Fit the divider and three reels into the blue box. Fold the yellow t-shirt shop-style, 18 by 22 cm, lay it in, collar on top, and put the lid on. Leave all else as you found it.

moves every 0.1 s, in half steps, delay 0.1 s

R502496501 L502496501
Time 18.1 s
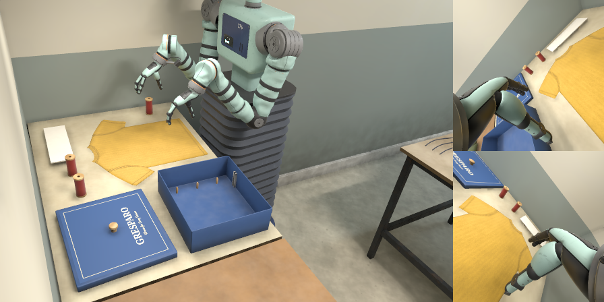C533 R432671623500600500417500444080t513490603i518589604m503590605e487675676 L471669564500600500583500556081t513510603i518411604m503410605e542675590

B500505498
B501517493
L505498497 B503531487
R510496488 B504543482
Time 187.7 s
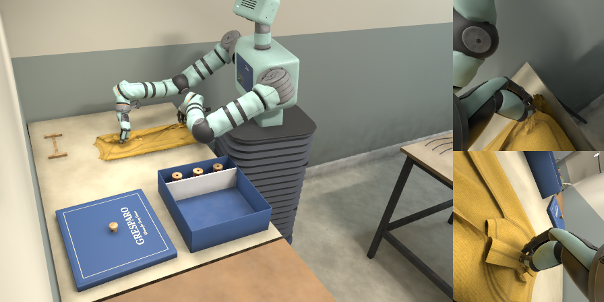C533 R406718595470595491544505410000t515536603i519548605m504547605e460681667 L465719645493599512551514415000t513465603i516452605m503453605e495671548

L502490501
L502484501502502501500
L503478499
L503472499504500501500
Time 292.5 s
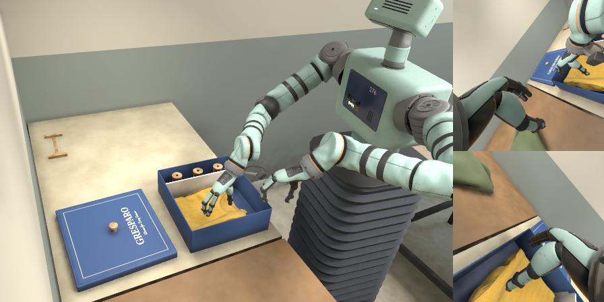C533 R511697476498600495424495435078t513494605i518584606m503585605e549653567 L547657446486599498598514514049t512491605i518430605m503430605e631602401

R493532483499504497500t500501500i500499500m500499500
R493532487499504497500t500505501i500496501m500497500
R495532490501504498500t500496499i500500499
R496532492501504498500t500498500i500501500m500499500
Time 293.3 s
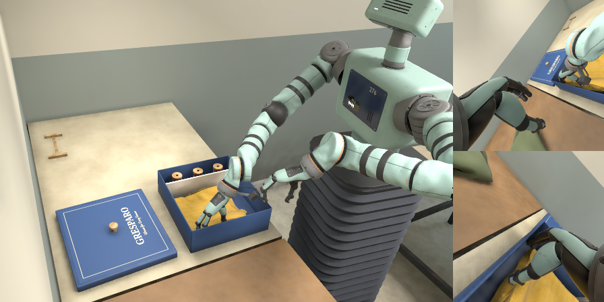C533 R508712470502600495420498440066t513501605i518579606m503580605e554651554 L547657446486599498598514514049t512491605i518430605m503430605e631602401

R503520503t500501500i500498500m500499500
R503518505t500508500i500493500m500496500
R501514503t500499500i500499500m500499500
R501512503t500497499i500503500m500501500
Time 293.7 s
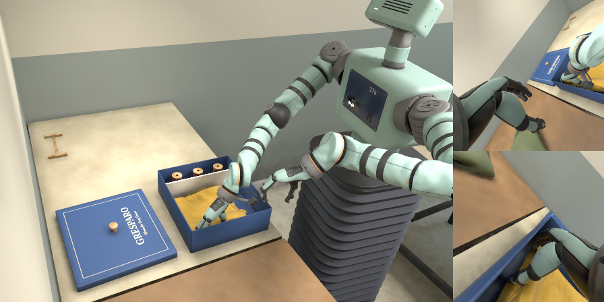C533 R508717470501600495420498439060t513504605i518575606m503577605e556652551 L547657446486599498598514514049t512491605i518430605m503430605e631602401

R501510504e502490488
R501506504e499488491
R501502504m500501500e499492491
R503502505e500494494
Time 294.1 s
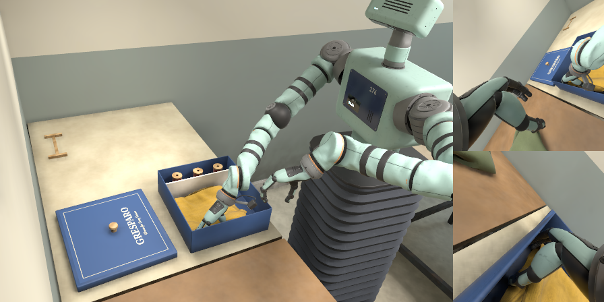C533 R508720471501600495420498439067t513499604i518579606m503579605e557650549 L547657446486599498598514514049t512491605i518430605m503430605e631602401

Re500496494
hold
hold
hold
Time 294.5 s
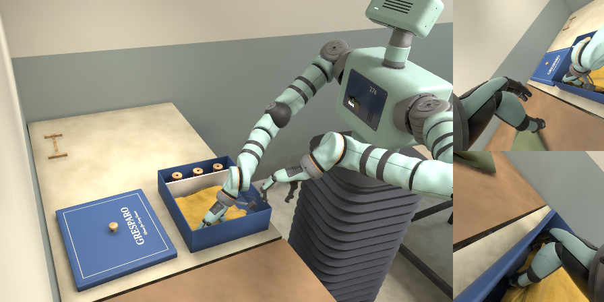C533 R508721471501600495420498440068t513499604i518579606m503580605e556650549 L547657446486599498598514514049t512491605i518430605m503430605e631602401

hold
hold
R503496505
hold
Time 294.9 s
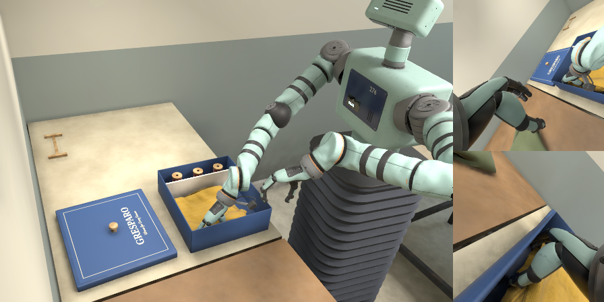C533 R508721471501600495420498439068t513499604i518579606m503580605e556650549 L547657446486599498598514514049t512491605i518430605m503430605e631602401

hold
hold
hold
R501496504502500501500
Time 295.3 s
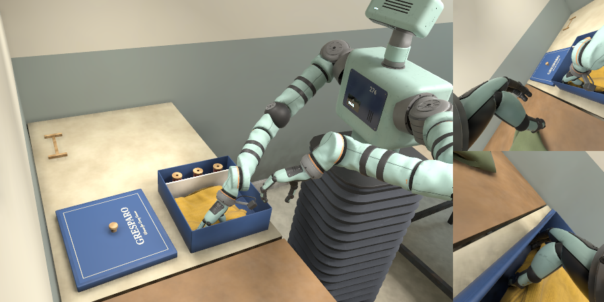C533 R508721471501600495420498440068t513499604i518579606m503580605e556650549 L547657446486599498598514514049t512491605i518430605m503430605e631602401

R500496506504500501500
R500496508503498503500
R500496508505496504500
R499496510505498504500
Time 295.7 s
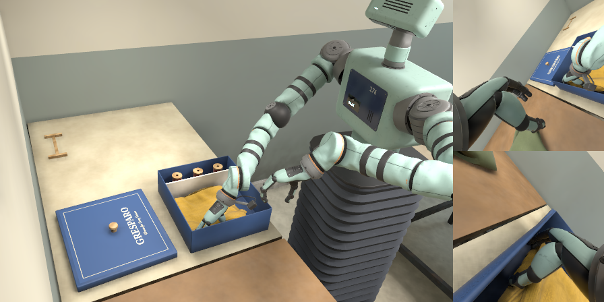C533 R507721472500600497421498439068t513499604i518579606m503580605e556650549 L547657446486599498598514514049t512491605i518430605m503430605e631602401

R499494510503498503500
R500496508503496503500
R500496508505498506500
R500496508505498506500
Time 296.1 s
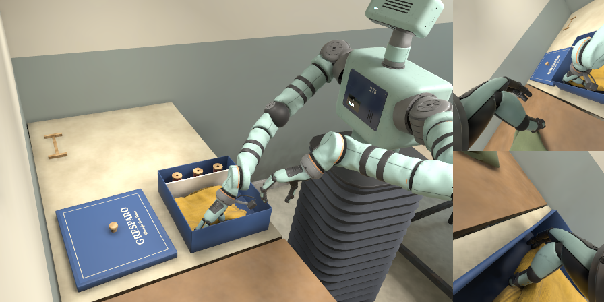C533 R506721473497600501423498437068t513499604i518579606m503580605e556650550 L547657446486599498598514514049t512491605i518430605m503430605e631602401

R499496510505498504500
R499496510505498504500
R500496508505496504500
R500496508505496504500
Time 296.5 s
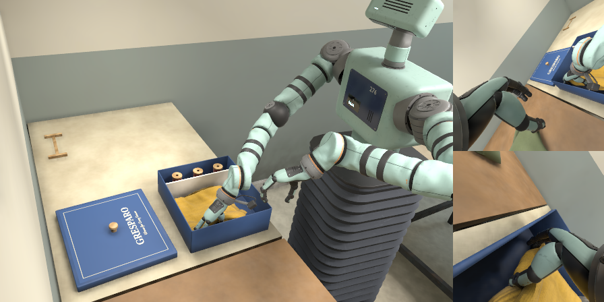C533 R506721475494600505424498435068t513499604i518579606m503580605e555650551 L547657446486599498598514514049t512491605i518430605m503430605e631602401

R499496510503498503500
R499496510503498505500
R500498508505498506500
R500496506503498503500
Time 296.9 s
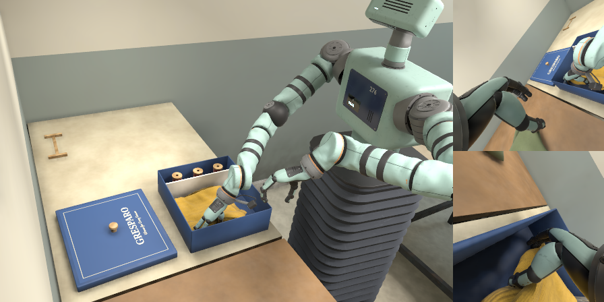C533 R505720476491599508425498434068t513499604i518579606m503580605e555650552 L547657446486599498598514514049t512491605i518430605m503430605e631602401

R501496504
hold
R501496504
Rt499500500
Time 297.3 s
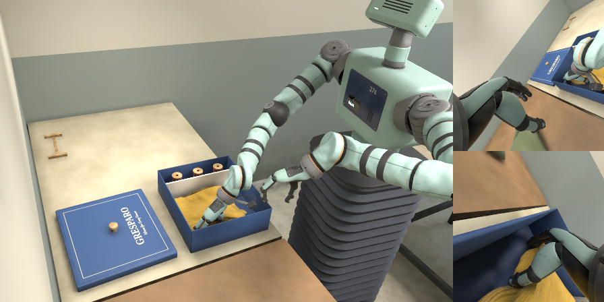C533 R505721476489599509426498433068t513499604i518579606m503580605e555650552 L547657446486599498598514514049t512491605i518430605m503430605e631602401

hold
hold
hold
hold
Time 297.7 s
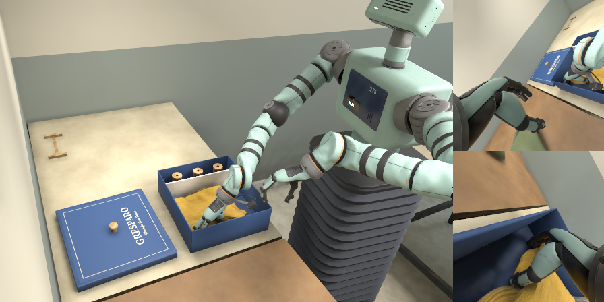C533 R505720477490599509426498433067t513499604i518579606m503580605e555650552 L547657446486599498598514514049t512491605i518430605m503430605e631602401

hold
R501494503t500499500
R501492503
R501490503
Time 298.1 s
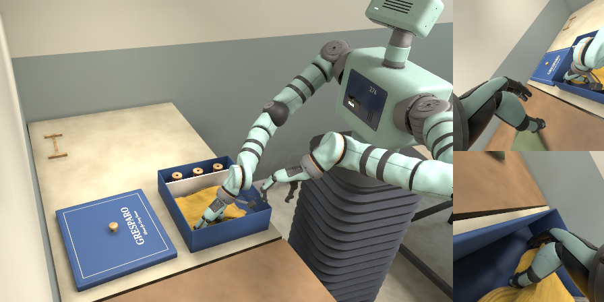C533 R505720476489599509426498433068t513499604i518579606m503580605e555650552 L547657446486599498598514514049t512491605i518430605m503430605e631602401

R503488503
R503486503
R501486503t500501500
R501486503
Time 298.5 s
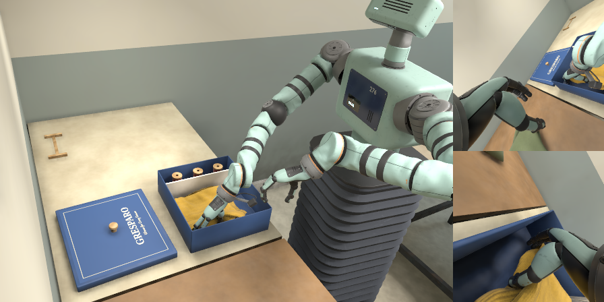C533 R505718477489599509425498433068t513498604i518579606m503580605e554650553 L547657446486599498598514514049t512491605i518430605m503430605e631602401

R503484503
R501484504
R501482503
R501480503
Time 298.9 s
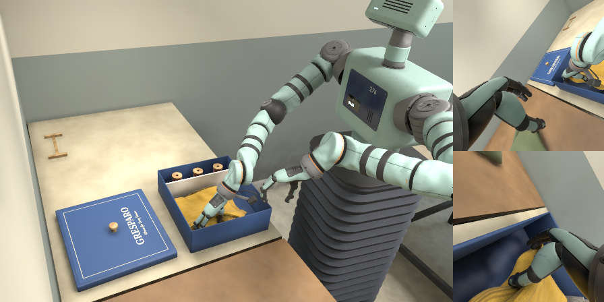C533 R505715477489599509426498433067t513499604i518579606m503580605e553649554 L547657446486599498598514514049t512491605i518430605m503430605e631602401

R503480503
R501478503
R501476503
R503474503498498499500
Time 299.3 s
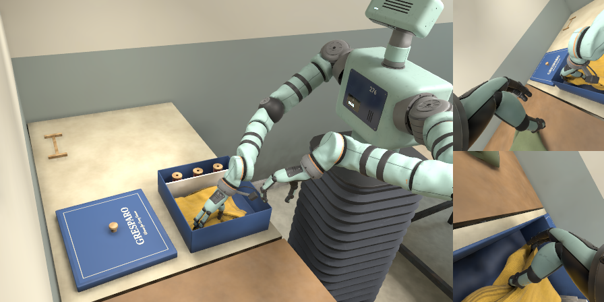C533 R505711477489599509425498433067t513499604i518579606m503580605e551649556 L547657446486599498598514514049t512491605i518430605m503430605e631602401

R503470505496498499500
R501466509494500498500
R505462510495500496500
R506458514495498496500
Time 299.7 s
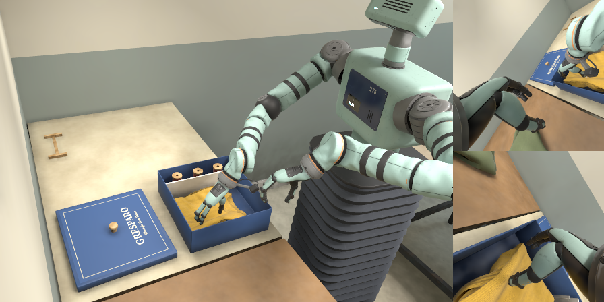C533 R505705477490599506426497433067t513499604i518579606m503580605e549648560 L547657446486599498598514514049t512491605i518430605m503430605e631602401

R505454516492498498500e480492531
R507452519492500498500
R506450521495500496500
R507450523495498496500
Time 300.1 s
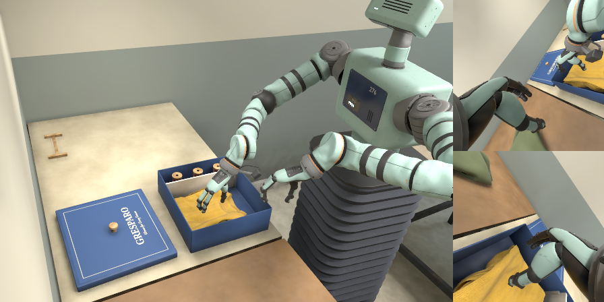C533 R506697480492600501426495433067t513499604i518579606m503580605e545647567 L547657446486599498598514514049t512491605i518430605m503430605e631602401

R507454523494498498500
R507460523494500498500
R506464523497500497500
R507470519497498497500
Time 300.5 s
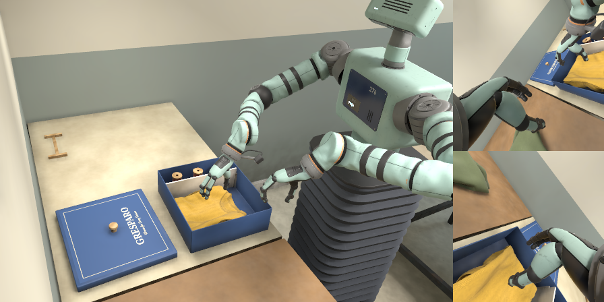C533 R507687484494600497427493432067t513499604i518579606m503580605e543646575 L547657446486599498598514514049t512491605i518430605m503430605e631602401

R505482512
hold
hold
hold
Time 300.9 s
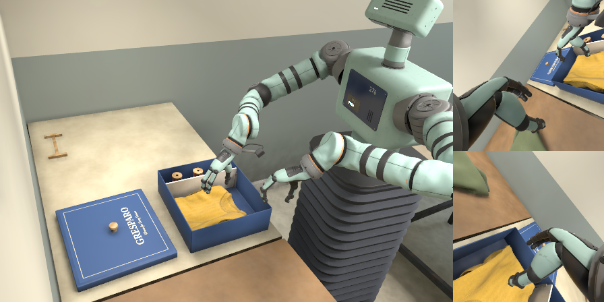C533 R508683487495600495427493432067t513499604i518579606m503580605e542646578 L547657446486599498598514514049t512491605i518430605m503430605e631602401

hold
R501496503
R498498508500502500500t500499500
R492504519
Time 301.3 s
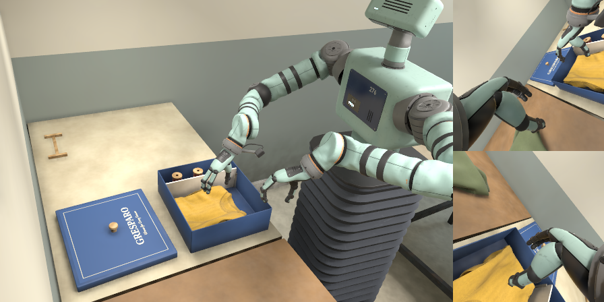C533 R508683487495600496427493432067t513499604i518579606m503580605e542646578 L547657446486599498598514514049t512491605i518430605m503430605e631602401

R487508527500504500500i500501500m500501500
R486512531501506498500
R485516535501506498500t500499500i500501500m500501500
R482520536503506499500i500501500
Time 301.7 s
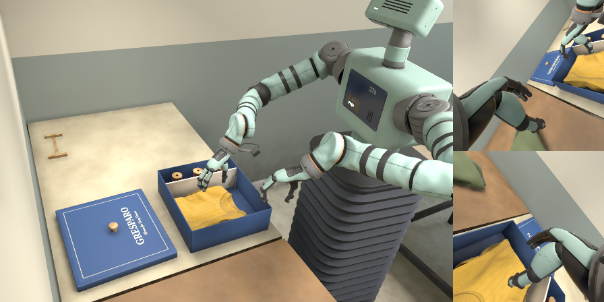C533 R505686492496600496425494435069t513498604i518580606m503580605e542647581 L547657446486599498598514514049t512491605i518430605m503430605e631602401

R482526536503508499500t500499500i500501500m500501500
R485532535501508498500
R486536531501508498500t500499500i500501500m500502500
R487538529503508499500e503506509
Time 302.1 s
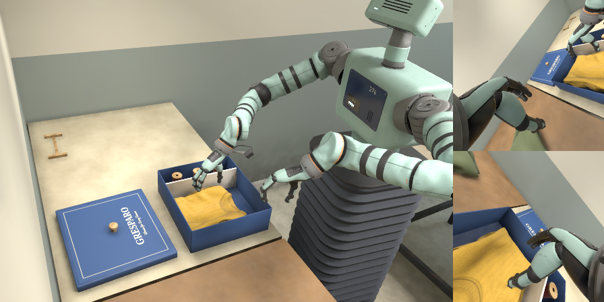C533 R501693500497600498421496439071t512497604i518581605m503581605e543649586 L547657446486599498598514514049t512491605i518430605m503430605e631602401

R488540524503508499500t500499500i500501500
R490544520501508498500
R493544517501506498500t500499500i500501500m500501500
R496542513503506499500
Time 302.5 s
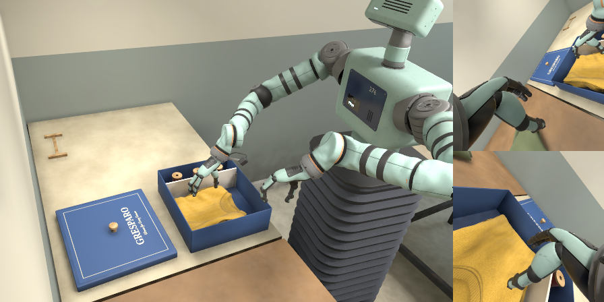C533 R499703505499600499417498444074t512496604i518583605m503583605e544651588 L547657446486599498598514514049t512491605i518430605m503430605e631602401

R499536510501506498500
R500532508501504498500
R500522506
R501508504
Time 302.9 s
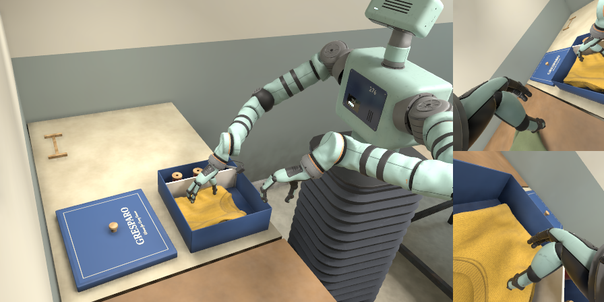C533 R498711506500600500416500446075t512495604i518583605m503583605e547654587 L547657446486599498598514514049t512491605i518430605m503430605e631602401

hold
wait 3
R500496500
R500496500500502500500
hold
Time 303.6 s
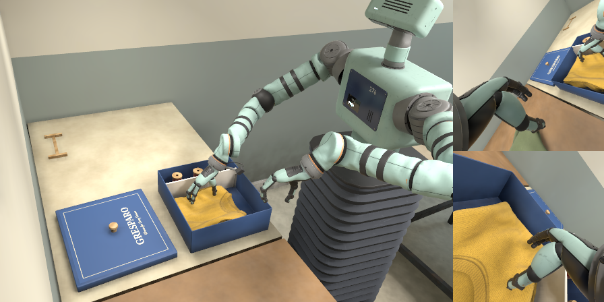C533 R498712507500600500415500447075t512495604i518583605m503583605e547655586 L547657446486599498598514514049t512491605i518430605m503430605e631602401

R502498501
hold
hold
R501500503
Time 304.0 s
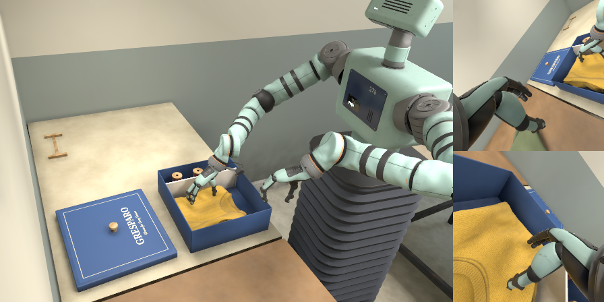C533 R498712506500600500415501447075t512495604i518583605m503583605e547655586 L547657446486599498598514514049t512491605i518430605m503430605e631602401

R501504503
R501506503
R501508503
R501508503
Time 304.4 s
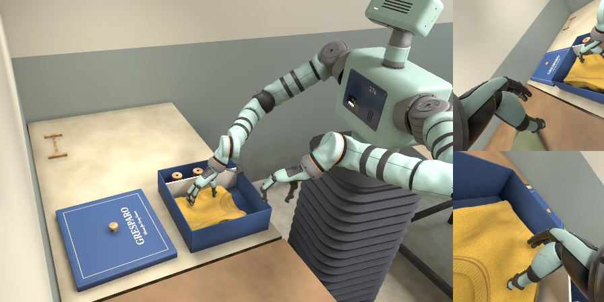C533 R498714506500600500415501447075t512495604i518583605m503583605e547655585 L547657446486599498598514514049t512491605i518430605m503430605e631602401

R501506503
R501506503
R501506503
R501504503
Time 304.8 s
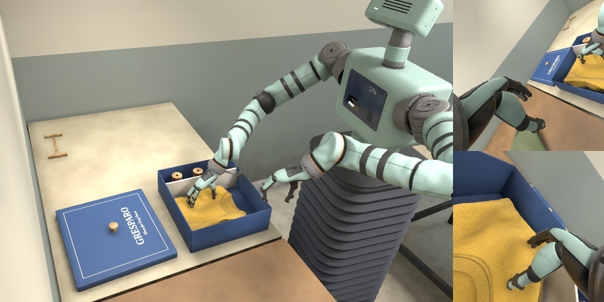C533 R498716506500600500415501447075t512495604i518583605m503583605e548656585 L547657446486599498598514514049t512491605i518430605m503430605e631602401

R502504501
R502504501
R501504503
R501504503
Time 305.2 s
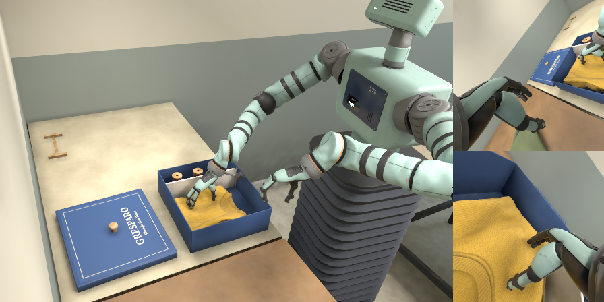C533 R498718506500600500415501447075t512495604i518583605m503583605e548656584 L547657446486599498598514514049t512491605i518430605m503430605e631602401

R501502503
R501502503
R502502501
R502502501
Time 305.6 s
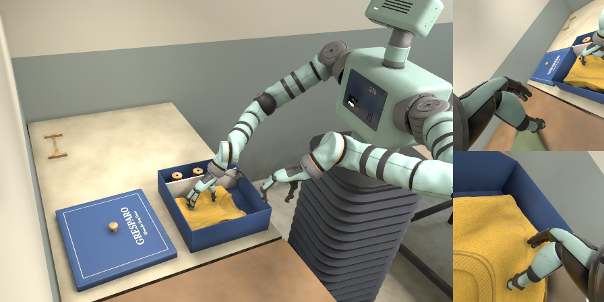C533 R498719506500600500415501447075t512495604i518583605m503583605e549657584 L547657446486599498598514514049t512491605i518430605m503430605e631602401

R501502503
hold
R501502503m500501500
hold
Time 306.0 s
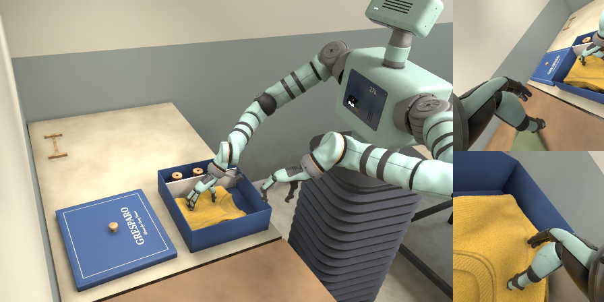C533 R498720506500600500415500447075t512495604i518583605m503583605e549657584 L547657446486599498598514514049t512491605i518430605m503430605e631602401

R501502503
R501504503t501499501
hold
R501496503500500500500i500501500m501501501
hold
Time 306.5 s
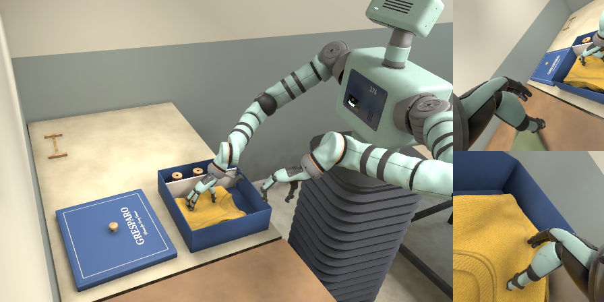C533 R497720506500600500415500447076t512495604i518583605m503583605e549657583 L547657446486599498598514514049t512491605i518430605m503430605e631602401

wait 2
Rt501501500i500499500
Rm500501500
R501500503t500503501i500498501m500499500
R501500504t500508501i500495501m500497500
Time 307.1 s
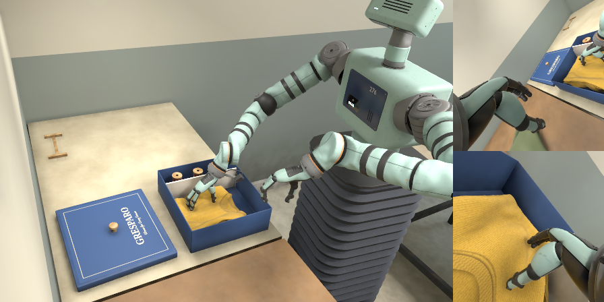C533 R497720506500600500415500447076t513495605i518584605m504584606e549657584 L547657446486599498598514514049t512491605i518430605m503430605e631602401

R500500506t500507501
R500500508t500507501i500495500
R500500508t500503500i500498500
R497500510t499501500
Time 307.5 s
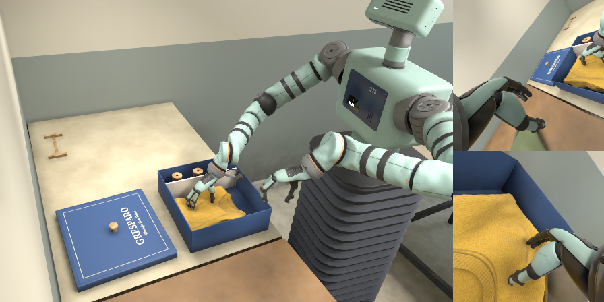C533 R497720507500600500415500447067t513501606i518579606m504582605e549657584 L547657446486599498598514514049t512491605i518430605m503430605e631602401

R497500510t499499500i500501500
R497500510t499498500
R497500510m499500500
R499500510t499498499i500501499
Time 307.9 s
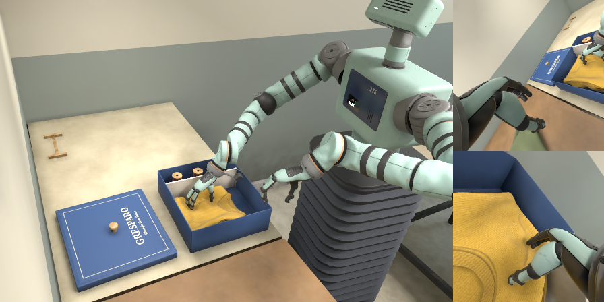C533 R497720508500600500415500447067t513500606i518580606m504581605e549657585 L547657446486599498598514514049t512491605i518430605m503430605e631602401

R499500510
R498500508t500498499i500501500
R498498506
R500496506
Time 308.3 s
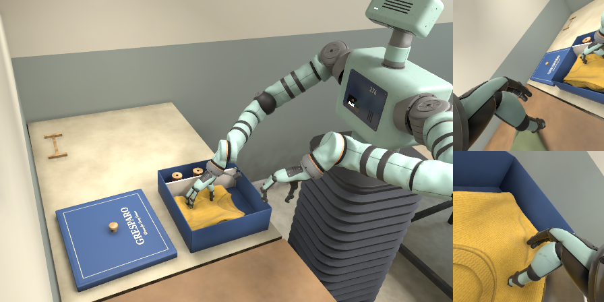C533 R496720509500600500415500447070t513499605i518581605m504582605e549657586 L547657446486599498598514514049t512491605i518430605m503430605e631602401

R501494504
R501490504
R501488504
R501488503
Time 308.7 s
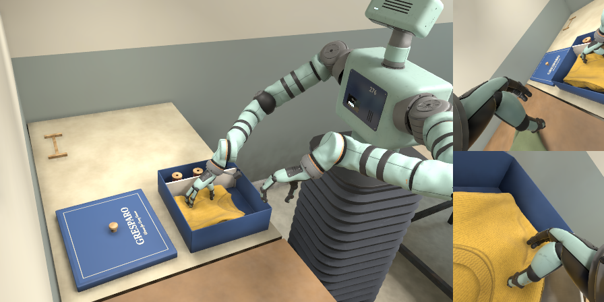C533 R496719509500600500415500447071t513498605i518581606m504582605e548656586 L547657446486599498598514514049t512491605i518430605m503430605e631602401

R502486501
R502484501
R502486501t499497500i500503500m500502500
R501486503
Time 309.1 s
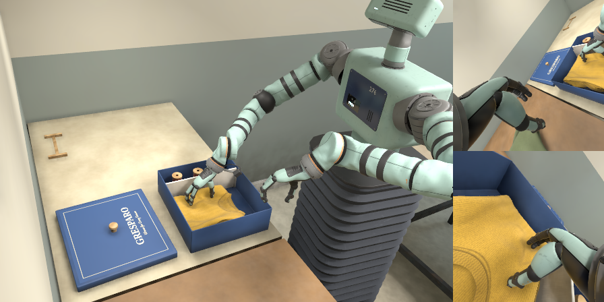C533 R496716509500600500415500447071t513498605i518581606m503582605e548656587 L547657446486599498598514514049t512491605i518430605m503430605e631602401

R501486503
R501486503
R501486503
R501486503
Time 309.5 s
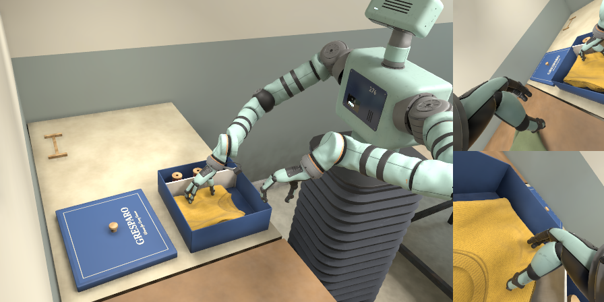C533 R496714509500600500415500447076t513495605i518584606m503583605e547655588 L547657446486599498598514514049t512491605i518430605m503430605e631602401

R502490501
hold
hold
hold
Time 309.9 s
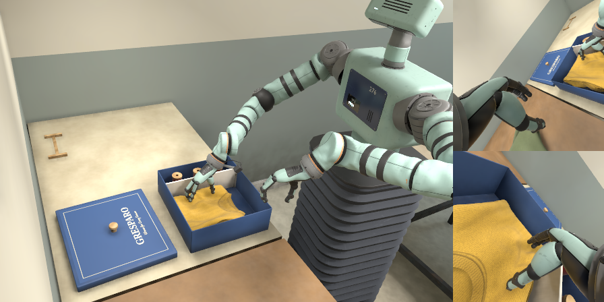C533 R496712509500600500415500447076t513495605i518584606m503583605e547655588 L547657446486599498598514514049t512491605i518430605m503430605e631602401

R502486501500498500500i500501500
R504474499t500505501i500499500m500499500
R506466495t500501500i500500499
R507462490498498499500t500502501i500502500
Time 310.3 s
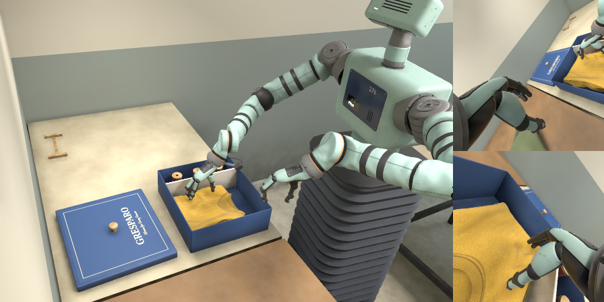C533 R496709509500600500415500447073t513497605i518583606m503583605e547654589 L547657446486599498598514514049t512491605i518430605m503430605e631602401

R510462486t500508501i500499500m500497500
R514460481498498499500t500500499i500500499m500499500
R516458476497498501500t500498499
R517458472497496501500t500501500i500499500m500498500
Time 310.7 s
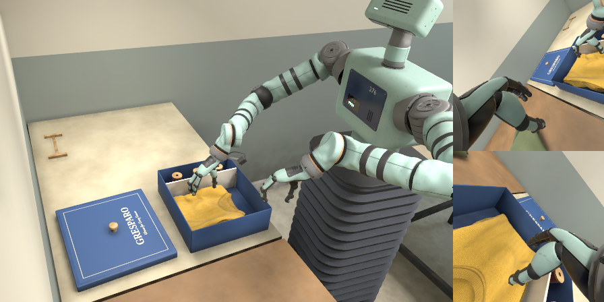C533 R499701505500600499416499445068t513500605i518581606m503581605e545652588 L547657446486599498598514514049t512491605i518430605m503430605e631602401

R521462467t500499500i500500499m500499500
R524468463498498499500t500503500i500499500e492486472
R525472460498498499500t500508501i500495501m500498500
R528474458498496499500t500499500i500499500m500499500
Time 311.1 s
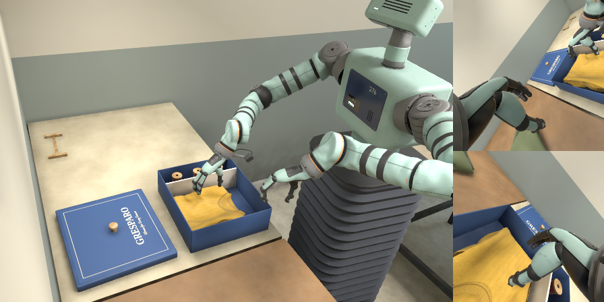C533 R502694498500600498417498444068t513500605i518581605m503580605e544650584 L547657446486599498598514514049t512491605i518430605m503430605e631602401

R527480460t500502500i500497500m500498500
R525488462497498501500t500496499i500502499m500500499
R523494465t500499500i500501500m500499500
R520496470498498499500t500505500i500496500m500497500
